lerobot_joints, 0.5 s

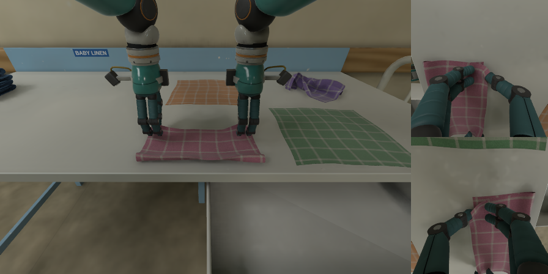R joints 96 23 -108 47 -65 65 39, 582 -90 827, 0 -2 -100, -100 1 0, 19, tips 0 -19 145, 12 17 146, -12 17 146. L joints 96 27 -111 50 -63 63 36, 584 120 826, 0 0 -100, 100 0 0, 18, tips 0 19 146, 12 -17 147, -12 -17 147. Torso joints 484. Base. Head 0 34. Camera 197 0 1059, 83 0 -56, 0 -100 0
{"right_j1.pos": 95.8, "right_j2.pos": 22.8, "right_j3.pos": -108.3, "right_j4.pos": 47.3, "right_j5.pos": -65.2, "right_j6.pos": 65.3, "right_j7.pos": 38.7, "right_grip.pos": 15, "right_thumb_x.pos": 0.0, "right_thumb_y.pos": -18.9, "right_thumb_z.pos": 145.4, "right_index_x.pos": 11.5, "right_index_y.pos": 17.3, "right_index_z.pos": 146.1, "right_middle_x.pos": -11.5, "right_middle_y.pos": 17.2, "right_middle_z.pos": 146.3, "left_j1.pos": 96.1, "left_j2.pos": 27.0, "left_j3.pos": -110.8, "left_j4.pos": 50.5, "left_j5.pos": -62.9, "left_j6.pos": 62.6, "left_j7.pos": 35.6, "left_grip.pos": 15, "left_thumb_x.pos": 0.0, "left_thumb_y.pos": 18.6, "left_thumb_z.pos": 145.6, "left_index_x.pos": 11.5, "left_index_y.pos": -16.9, "left_index_z.pos": 146.6, "left_middle_x.pos": -11.5, "left_middle_y.pos": -17.0, "left_middle_z.pos": 146.8, "t1.pos": 484.3, "forward.pos": 0.0, "left.pos": 0.0, "turn_left.pos": 0.0, "pan.pos": 0.1, "tilt.pos": 34.3}

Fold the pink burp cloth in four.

{"right_j1.pos": 98.2, "right_j2.pos": 23.9, "right_j3.pos": -107.0, "right_j4.pos": 49.0, "right_j5.pos": -65.1, "right_j6.pos": 67.7, "right_j7.pos": 33.7, "right_grip.pos": 44, "right_thumb_x.pos": 0.0, "right_thumb_y.pos": -39.6, "right_thumb_z.pos": 145.4, "right_index_x.pos": 11.5, "right_index_y.pos": 38.4, "right_index_z.pos": 146.2, "right_middle_x.pos": -11.5, "right_middle_y.pos": 38.2, "right_middle_z.pos": 146.4, "left_j1.pos": 100.2, "left_j2.pos": 31.8, "left_j3.pos": -112.3, "left_j4.pos": 59.5, "left_j5.pos": -63.6, "left_j6.pos": 60.6, "left_j7.pos": 39.6, "left_grip.pos": 28, "left_thumb_x.pos": 0.0, "left_thumb_y.pos": 27.4, "left_thumb_z.pos": 145.6, "left_index_x.pos": 11.5, "left_index_y.pos": -25.9, "left_index_z.pos": 146.6, "left_middle_x.pos": -11.5, "left_middle_y.pos": -25.7, "left_middle_z.pos": 146.8, "t1.pos": 484.1, "forward.pos": 0.0, "left.pos": 0.0, "turn_left.pos": 0.0, "pan.pos": 0.1, "tilt.pos": 34.2}
